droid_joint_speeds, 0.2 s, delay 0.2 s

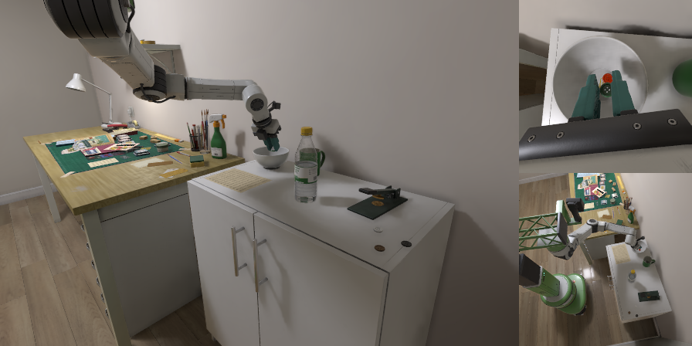R joints -65 67 93 85 -44 -62 131, 913 188 87, 50 18 -85, 35 -94 1, 20. Torso joints 495. Camera 208 -642 370, 57 75 -34, 79 -62 -4

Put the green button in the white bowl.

[0.12, -0.08, -0.02, -0.44, -0.19, 0.17, 0.34, 1.00, 0.000]
